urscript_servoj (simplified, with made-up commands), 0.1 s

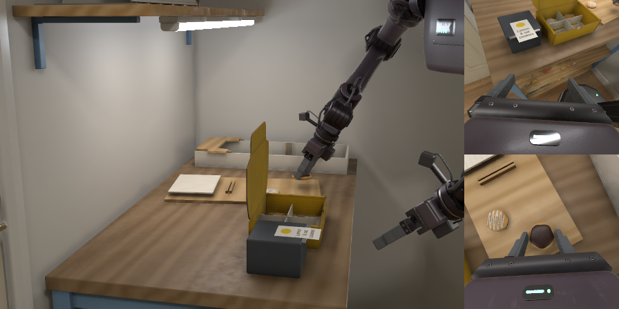R joints -44 57 -6 120 -5 -63 -74, 299 -400 57, 30 -39 -87, -79 -61 0, 56. L joints 13 65 -46 98 -32 12 -147, 444 205 99, 32 -68 -65, -91 -41 -2, 110. Torso joints 905. Base. Camera 1147 1045 509, -38 -89 -23, -92 39 0
right: servoj([-0.7745, 1.0032, -0.1102, 2.0915, -0.0910, -1.1027, -1.2884])
right: rq_move(125)
left: servoj([0.2215, 1.1349, -0.7999, 1.7105, -0.5651, 0.2109, -2.5687])
left: rq_move(0)
set_torso([0.905])
set_base([0.000, 0.000, 0.0000])

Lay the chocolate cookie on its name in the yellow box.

right: servoj([-0.5738, 0.9737, -0.2755, 2.1177, -0.0985, -1.2149, -1.3354])
right: rq_move(132)
left: servoj([0.2227, 1.1339, -0.8002, 1.7089, -0.5664, 0.2111, -2.5689])
set_base([0.000, 0.000, -0.0001])
